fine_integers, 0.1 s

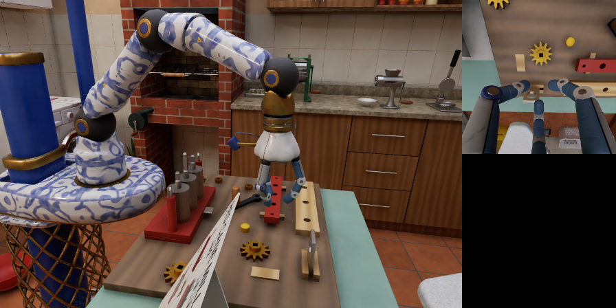R 592 -164 178, 3 -2 -100, 49 87 0, 36, tips 0 -26 146, 22 13 147, -23 13 147. Base. Camera 613 -768 496, -18 92 -35, 98 20 1
59166,-16422,17793,7829,30107,-169,3559,0,-2559,14648,2227,1279,14678,-2269,1293,14663,0,0,0

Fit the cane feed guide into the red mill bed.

64757,-17896,16579,7894,29754,-155,3539,0,-2640,14646,2211,1264,14691,-2221,1275,14715,4,10,-1
